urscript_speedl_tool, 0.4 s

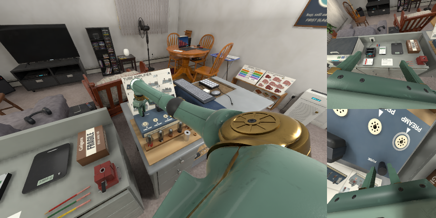R -146 508 569, 0 100 0, -37 0 -93, 33. L -504 47 -218, -51 55 66, 86 32 40, 110. Base. Head -50 40. Camera 606, 0 64 77, 100 0 0

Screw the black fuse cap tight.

speedl(in_tool([-0.001, 0.000, 0.001, 0.00, 0.00, 0.00]), a=5) # right
rq_move(209) # right
speedl(in_tool([0.000, 0.000, 0.000, 0.00, 0.00, 0.00]), a=5) # left
rq_move(0) # left
set_base([0.000, 0.000, 0.000])
set_head([0.00, 0.00])
